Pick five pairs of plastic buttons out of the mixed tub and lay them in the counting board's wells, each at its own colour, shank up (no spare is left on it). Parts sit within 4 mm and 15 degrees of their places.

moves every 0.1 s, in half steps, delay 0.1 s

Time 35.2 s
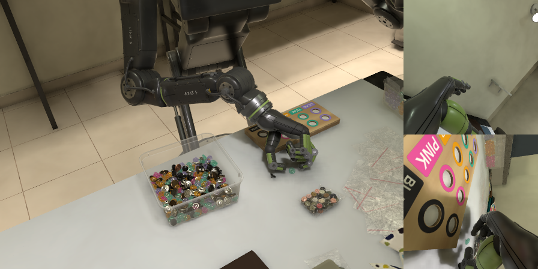C539 R531651398501572431600500502012t517527606i517567608m506544574r490540566l479539560e446632468 L570555406421512440443522579096t515512623i521394624m504394625r487393622l472396602e616608504

hold
hold
hold
Rt501505500i501495500
hold
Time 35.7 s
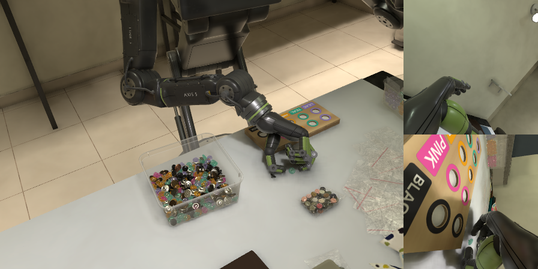C539 R531652398501572431600500502012t517527606i517566608m506544574r490540566l479539560e446633469 L570555406421512440443522579096t515512623i521394624m504394625r487393622l472396602e616608504

Ri500495500
Rt500502500i500495500
Ri501495500
Rt500502500i501495500
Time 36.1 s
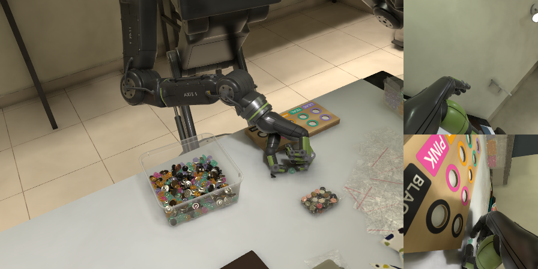C539 R531652398501572431600500502005t518532606i518561608m506543574r490540566l479539560e446633469 L570555406421512440443522579096t515512623i521394624m504394625r487393622l472396602e616608504

Rt500503500i501495500
Rt500504500i500495500
Rt500501499i500498499l500500499
Rt500503497i500497497m500500497r500500497l500500497
